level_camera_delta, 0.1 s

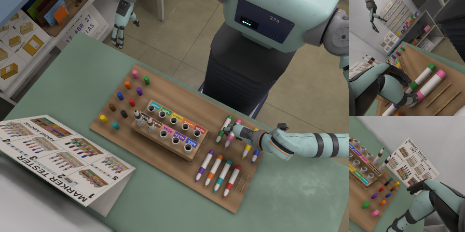R -159 666 520, 0 100 0, -54 0 -84, 81, tips 13 -10 103, 18 89 104, 3 90 105. L 196 863 238, -16 98 8, 85 18 -49, 26, tips 13 -20 105, 18 -59 105, 4 -59 106. Base. Camera 922, -2 94 34, 100 2 0

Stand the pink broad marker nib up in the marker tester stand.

R500500500500500500500 L500502500500500500501t500500500i500500500m500500500 B500500500
